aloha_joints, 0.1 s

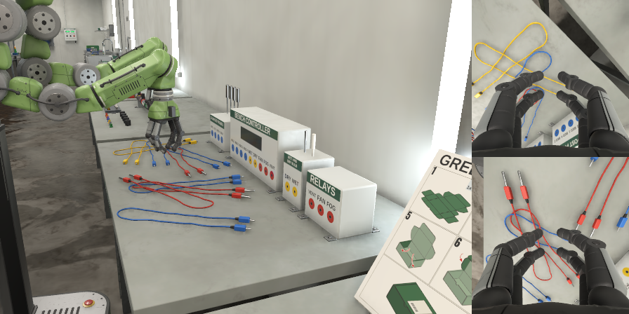R joints -10 -18 77 56 117 152 95, 480 -130 115, 0 0 -100, 86 52 0, 21, tips 18 -19 146, 18 18 146, -18 18 146, -18 -18 146. L joints 24 -14 84 45 64 -152 -92, 468 369 146, 0 0 -100, 67 74 0, 22, tips 18 19 147, 18 -19 147, -18 -19 147, -18 19 147. Torso joints 756. Base. Camera 458 -1382 454, 18 94 -29, 98 -19 0
[0.420, -0.246, 1.465, 0.781, 1.113, -2.658, -1.610, 0.17, 0.018, 0.019, 0.147, 0.018, -0.019, 0.147, -0.018, -0.019, 0.147, -0.018, 0.019, 0.147, -0.169, -0.316, 1.342, 0.969, 2.038, 2.647, 1.663, 0.17, 0.018, -0.019, 0.146, 0.018, 0.018, 0.146, -0.018, 0.018, 0.146, -0.018, -0.018, 0.146, 0.756, 0.000, 0.000, 0.000]

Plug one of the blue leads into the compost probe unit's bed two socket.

[0.422, -0.256, 1.472, 0.787, 1.115, -2.661, -1.609, 0.17, 0.018, 0.019, 0.147, 0.018, -0.019, 0.147, -0.018, -0.019, 0.147, -0.018, 0.019, 0.147, -0.169, -0.326, 1.348, 0.975, 2.036, 2.649, 1.661, 0.17, 0.018, -0.019, 0.146, 0.018, 0.019, 0.146, -0.018, 0.019, 0.146, -0.018, -0.019, 0.146, 0.756, 0.048, 0.012, 0.050]
